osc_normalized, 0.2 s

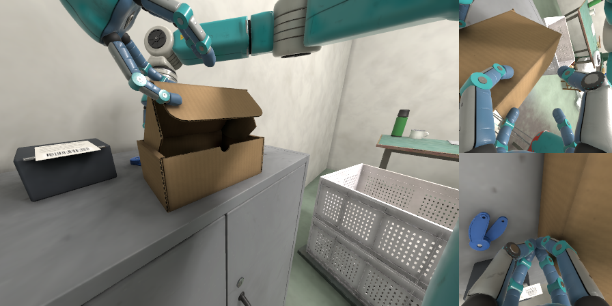R 518 -161 973, -21 24 -95, -69 65 32, 0, tips 0 -6 125, 9 0 125, 0 7 125, -8 0 125. L 368 -167 1095, -7 -79 -62, 28 -61 75, 76, tips 0 46 123, 46 0 123, 0 -44 123, -45 0 123. Base. Head -40 17. Camera 148 -60 1052, 73 -62 -30, -65 -76 0

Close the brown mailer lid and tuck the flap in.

[0.000, 0.000, 0.000, 0.000, 0.000, 0.000, 1.00, 0.000, 0.017, -0.011, -0.013, 0.000, -0.017, 0.000, -0.024, -0.013, 0.017, 0.000, -0.012, -0.030, -0.010, -0.065, 0.045, -0.293, -0.076, -0.27, 0.000, 0.000, 0.000, 0.000, 0.000, 0.000, 0.000, -0.007, -0.002, 0.000, 0.000, 0.000, 0.000, 0.000, 0.000, 0.000, 0.000]
